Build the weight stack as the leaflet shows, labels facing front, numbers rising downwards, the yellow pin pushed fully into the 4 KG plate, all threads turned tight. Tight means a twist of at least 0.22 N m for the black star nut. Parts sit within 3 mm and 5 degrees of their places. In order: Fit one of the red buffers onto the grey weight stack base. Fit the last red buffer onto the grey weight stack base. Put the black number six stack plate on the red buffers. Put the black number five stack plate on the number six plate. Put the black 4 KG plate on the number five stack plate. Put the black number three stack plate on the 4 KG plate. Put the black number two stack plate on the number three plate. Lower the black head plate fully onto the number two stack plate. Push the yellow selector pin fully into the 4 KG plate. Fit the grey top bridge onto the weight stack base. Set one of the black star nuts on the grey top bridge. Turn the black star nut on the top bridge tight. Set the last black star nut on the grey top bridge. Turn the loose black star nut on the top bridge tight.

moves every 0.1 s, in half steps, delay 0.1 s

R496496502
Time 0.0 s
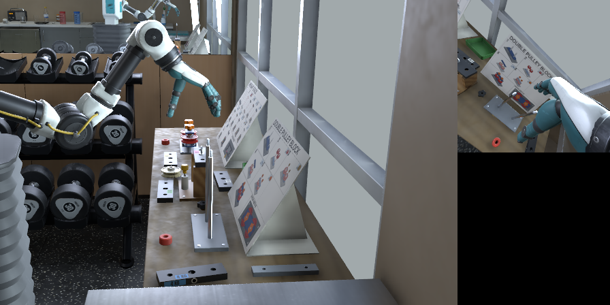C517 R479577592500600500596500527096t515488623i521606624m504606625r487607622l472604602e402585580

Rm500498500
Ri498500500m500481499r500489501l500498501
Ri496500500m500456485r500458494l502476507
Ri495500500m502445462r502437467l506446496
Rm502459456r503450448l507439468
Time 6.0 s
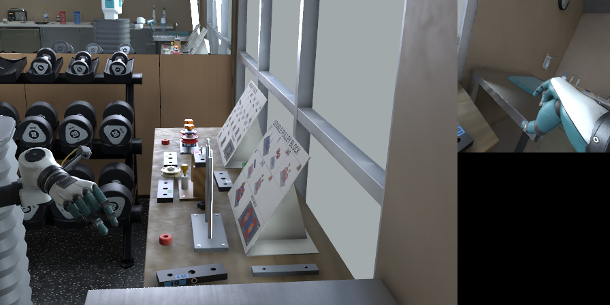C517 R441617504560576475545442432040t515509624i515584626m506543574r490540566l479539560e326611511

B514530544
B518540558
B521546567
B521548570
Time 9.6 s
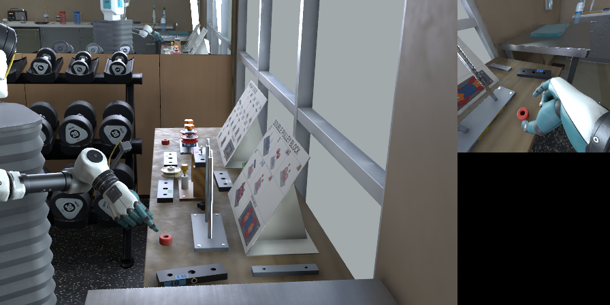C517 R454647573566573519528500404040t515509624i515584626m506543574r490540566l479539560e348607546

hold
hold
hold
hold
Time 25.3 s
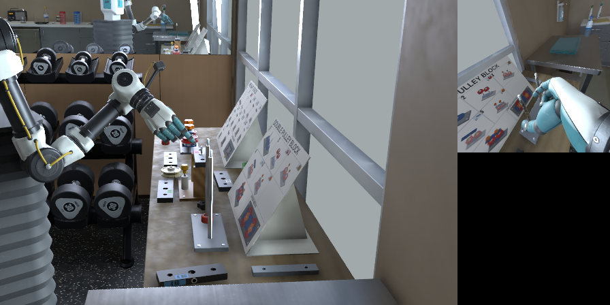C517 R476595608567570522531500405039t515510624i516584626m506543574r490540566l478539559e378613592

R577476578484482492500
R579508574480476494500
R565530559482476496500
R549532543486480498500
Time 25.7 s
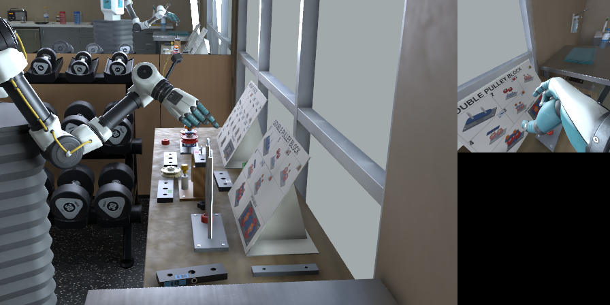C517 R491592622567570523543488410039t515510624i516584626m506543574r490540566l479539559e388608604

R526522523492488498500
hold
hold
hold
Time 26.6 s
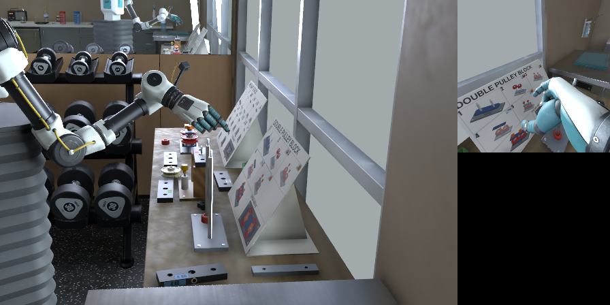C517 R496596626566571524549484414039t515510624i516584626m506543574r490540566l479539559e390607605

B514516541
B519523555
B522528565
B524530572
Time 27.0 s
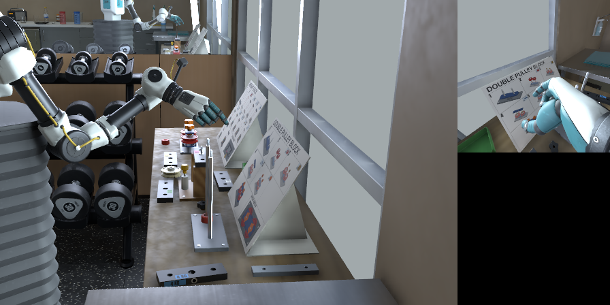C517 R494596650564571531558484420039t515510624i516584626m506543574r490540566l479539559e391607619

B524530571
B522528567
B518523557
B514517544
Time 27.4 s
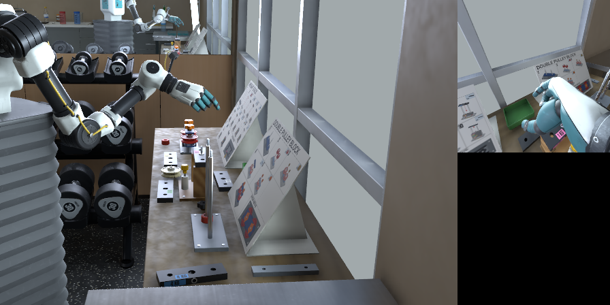C517 R485597700556571543572483433039t515510624i516584626m506543574r490540566l479539559e390607647

B509511527
B505505513
B507503514
B513506528
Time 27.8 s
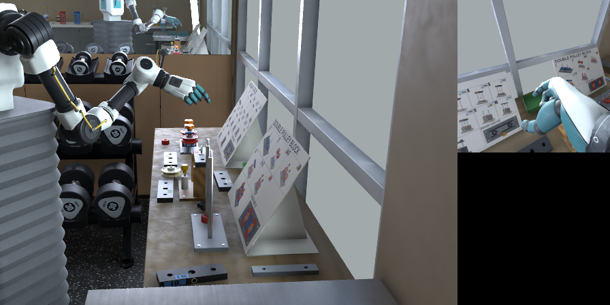C517 R477596720552571548578483439039t515510624i516584626m506543574r490540566l479539559e387607658

B521512545
B528516559
B532518567
B534519572
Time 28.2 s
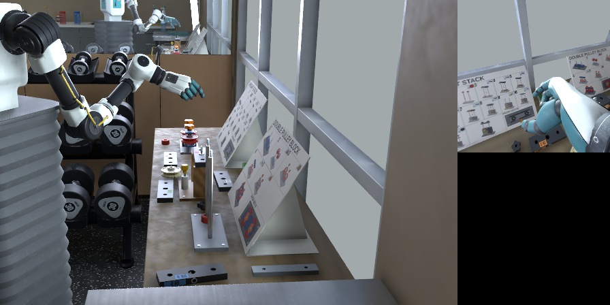C517 R469596744546570554584484449039t515510624i516584626m506543574r490540566l479539559e386607675

B532519570
B530517565
B524514553
B517509537
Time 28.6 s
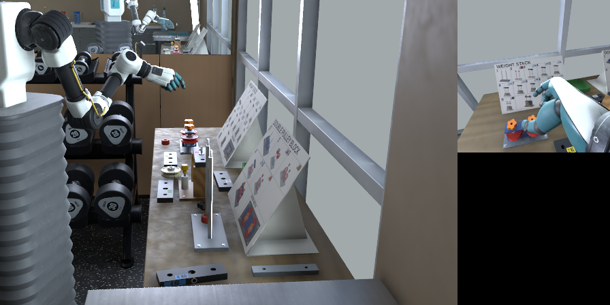C517 R446597787535571561593484466039t515510624i516584626m506543574r490540566l479539559e379607701

B508505519
hold
hold
hold
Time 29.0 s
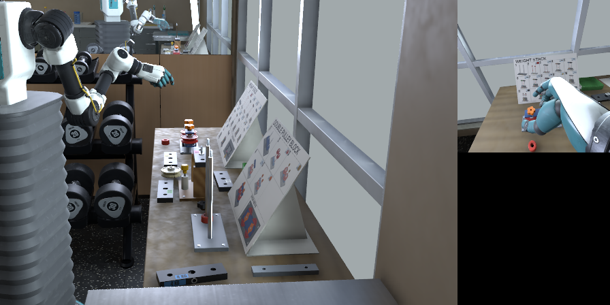C517 R436596800530571564595484473039t515510624i516584626m506543574r490540566l479539559e376607709

hold
hold
hold
hold
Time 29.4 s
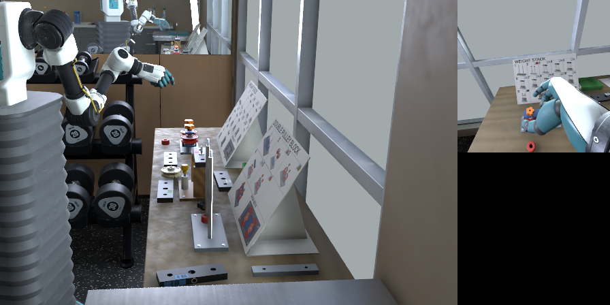C517 R437596799530571564595484473039t515510624i516584626m506543574r490540566l479539559e376607710

hold
hold
R498524498500500502500
R498556498498500504500
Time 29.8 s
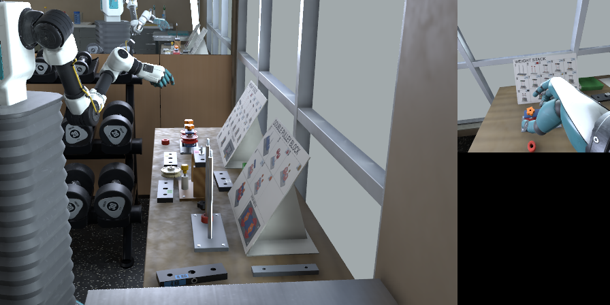C517 R436596800530571564595484473039t515510624i516584626m506543574r490540566l479539559e376607710

R498592498498500506500
R498608494500500508500
R496620492502498512500
R496624488502496514500
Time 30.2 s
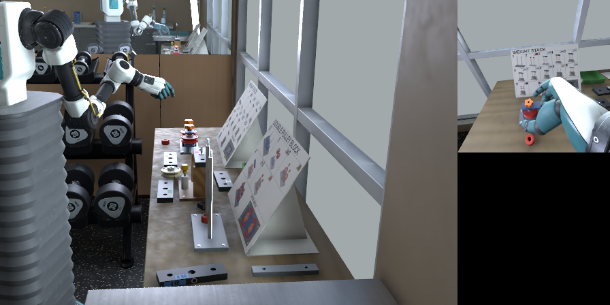C517 R436611800528572563595487473039t515510624i516584626m506543574r490540566l479539559e376609705

R492620488504496514500
R490618488504496514500
R490598492504498510500
R492576494502498508500
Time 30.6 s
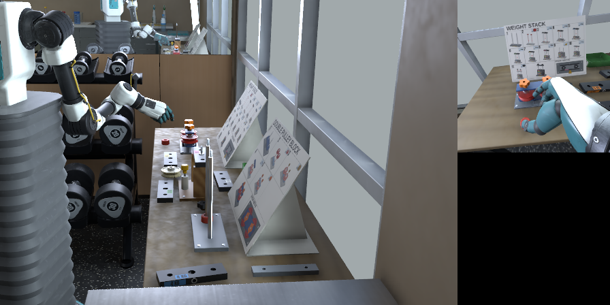C517 R435636798520573565597496475039t515510624i516584626m506543574r490540566l479539559e376612697

R494540498
R496516498
hold
hold
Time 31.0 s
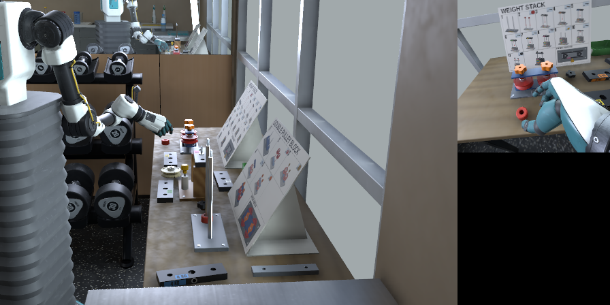C517 R434646797516573566597500476039t515510624i516584626m506543574r490540566l479539559e376612696

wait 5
R500494500
hold
hold
hold
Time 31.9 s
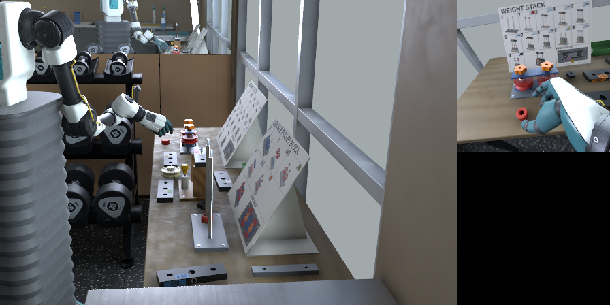C517 R435646797516573566597500476039t515510624i516584626m506543574r490540566l479539559e376612696

R500514512
R504530524502500500500
R507542530
R507540530
R506536524
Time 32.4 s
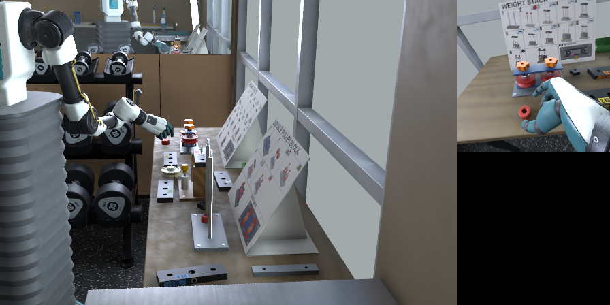C517 R435651801516573566597500476039t515510624i516584626m506543574r490540566l479539559e377611700

R504528520
R502520514
R502514510
R500508504
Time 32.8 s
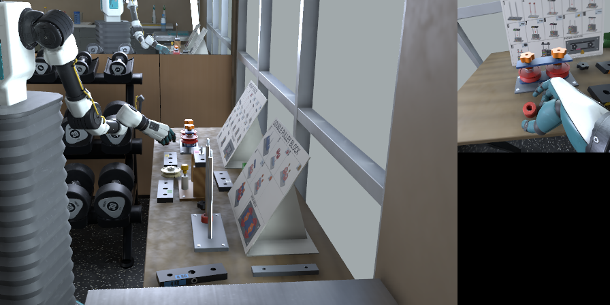C517 R437658805516573567597500476039t515510624i516584626m506543574r490540566l479539559e378608706

hold
R498496500
Rt500507500i500496500
hold
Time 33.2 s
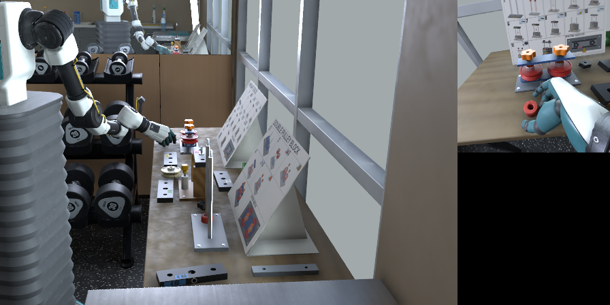C517 R437659806516573566597500476039t515510624i516584626m506543574r490540566l479539559e379608707

hold
Rt500504500i500495500
hold
Rt500503500i500495500
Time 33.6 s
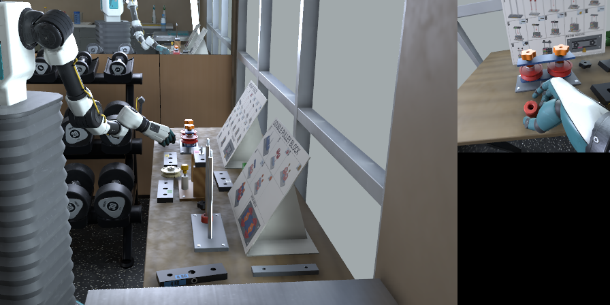C517 R437659806516573567597500476029t515517625i516578626m506543574r490540566l479539559e379608707

Rt500504500i500494500
Ri500494500
Rt500504500i500494500
Rt500504500i500493500
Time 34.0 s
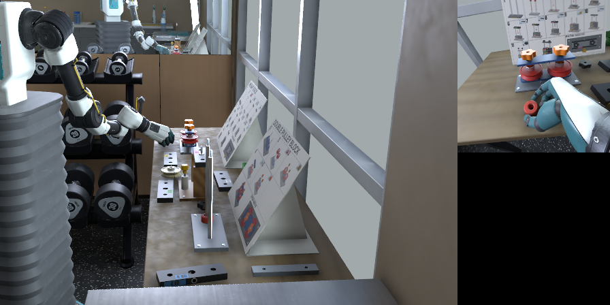C517 R437659806516573567597500476021t515521625i516572626m506543574r490540566l479539559e379608707

Rt500504500i500493500
Rt500500499i500497499
Rt500507499i500492498
Rt501514497i501487496m500500497r500500497l501500497
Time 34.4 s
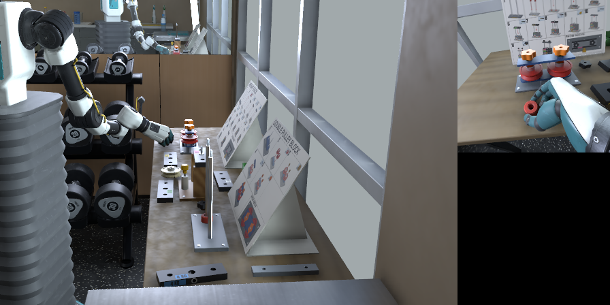C517 R437659806516573567597500476019t515522624i516567626m506543574r490540566l479539559e379608707

Rt501519495i502483495
Rm500500497r500500497
Rt502518496i503482495m500500497r500500497l501501497
Rm500500497
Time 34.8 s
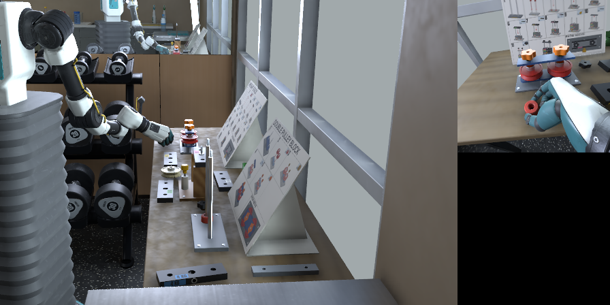C517 R437659806516573566597500476016t515524624i515567625m506543571r490540563l479539556e379608707

Rm500500497r500500497
Rm500500497r500501497l500500498
R498490500
R498476500t501518495m500500497r500501497l500500498
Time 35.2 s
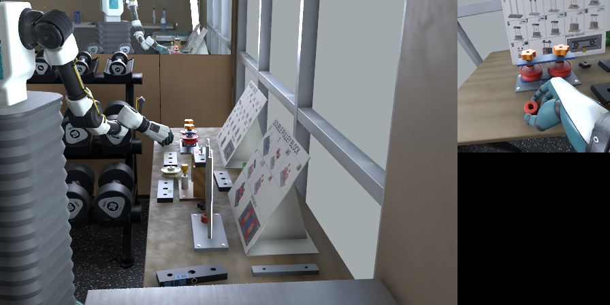C517 R437659806516573566597500476016t515524624i516567626m507544567r490540559l479540553e379608707

R498460498
R498448496
R502434492500502498500m500501498r500501499l500501499
R510418484500504498500
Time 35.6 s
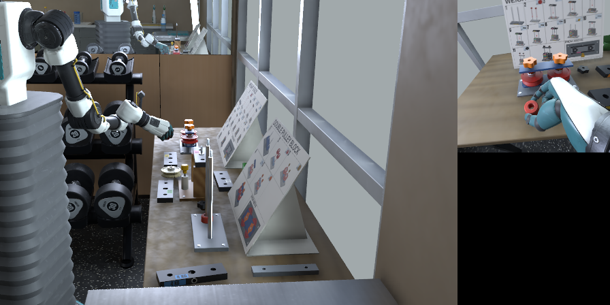C517 R437652806516573567597500476016t515524624i516567626m507544564r490541557l479540552e378608706

R521408468500508498500
R531406453502512500500r499501499l500501500
R537414439502514500500
R541420431502516500500
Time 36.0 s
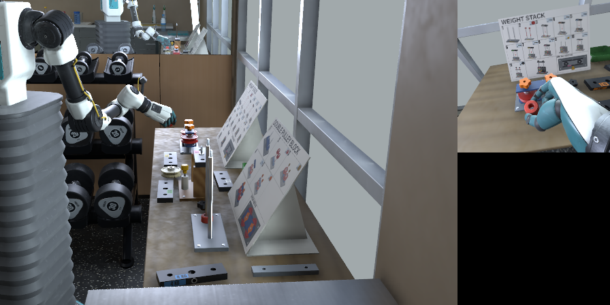C517 R442636799520572566595500470016t515525624i516567626m507545563r490542556l478541551e380610701

R543426425502518498500
R544430421502520498500
R542434419502520500500
R538436415502520502500
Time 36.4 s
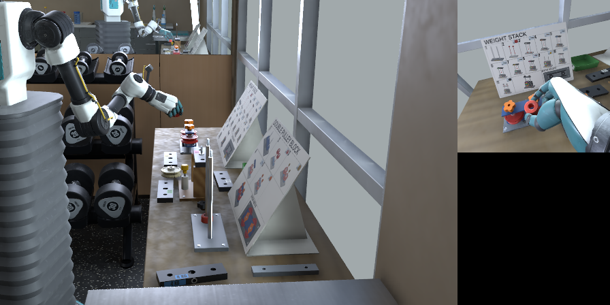C517 R451622785528571564591500459016t515525624i516567626m507545563r490542556l478542551e387611693

R534436413504520500500
R528438413504518500500
R522444420502516498500
R515452434502512498500t503517495r500501500
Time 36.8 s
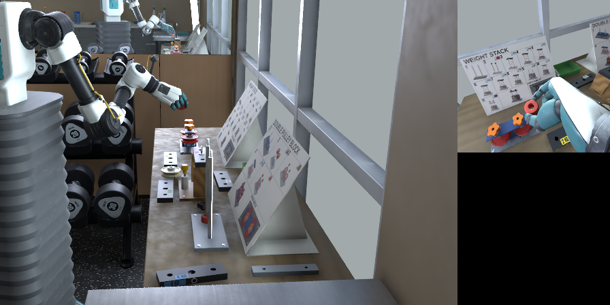C517 R457610769535570562586502449016t515525624i516567626m507545563r490542556l478542551e398610682

R509468456502508498500
R502484480500504498500
R500494494
hold
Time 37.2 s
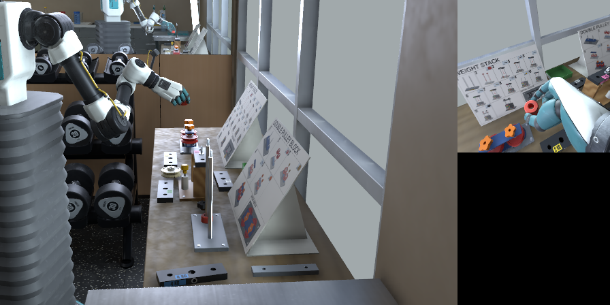C517 R459605761539569561584502445016t516524624i516567626m507545563r490543556l478542551e406607675

hold
hold
hold
B500500498
B500500492
